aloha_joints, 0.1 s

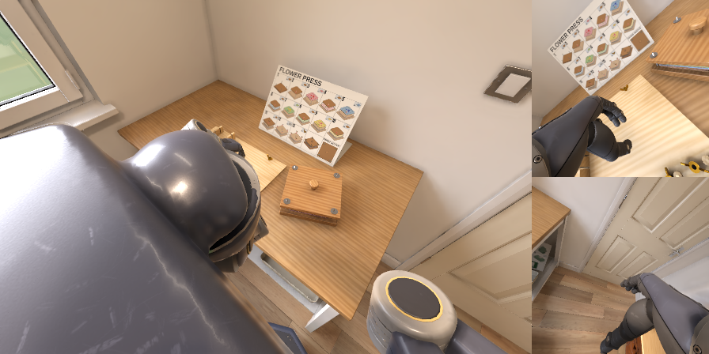R joints -46 68 81 127 -41 -98 -67, 421 -256 1054, 0 0 -100, 100 0 0, 96, tips 15 -12 123, 21 106 124, 4 106 125, -13 107 122, -28 104 102. L joints 54 30 35 80 18 -92 -68, 278 617 890, 0 0 -100, -96 -29 0, 32, tips 15 -23 125, 24 -70 126, 6 -70 125, -10 -40 66, -22 -39 59. Torso joints 649. Base. Head 58 50. Camera 74 67 1506, 34 54 -77, 85 -53 0
[0.948, 0.524, 0.612, 1.403, 0.320, -1.614, -1.182, 0.33, 0.015, -0.023, 0.125, 0.024, -0.070, 0.126, 0.006, -0.070, 0.125, -0.010, -0.040, 0.066, -0.022, -0.039, 0.059, -0.809, 1.186, 1.407, 2.209, -0.713, -1.712, -1.168, 1.00, 0.015, -0.012, 0.123, 0.021, 0.106, 0.124, 0.004, 0.106, 0.125, -0.013, 0.107, 0.122, -0.028, 0.104, 0.102, 0.649, 0.000, 0.000, 0.000, 1.010, 0.873]

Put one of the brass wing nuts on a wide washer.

[1.143, 0.625, 0.591, 1.231, 0.312, -1.698, -1.427, 0.28, 0.015, -0.025, 0.125, 0.024, -0.067, 0.126, 0.006, -0.067, 0.125, -0.010, -0.040, 0.066, -0.021, -0.039, 0.059, -0.808, 1.185, 1.407, 2.209, -0.713, -1.712, -1.168, 1.00, 0.015, -0.012, 0.123, 0.021, 0.106, 0.124, 0.004, 0.106, 0.125, -0.013, 0.107, 0.122, -0.028, 0.104, 0.102, 0.649, 0.000, 0.000, 0.000, 1.010, 0.873]
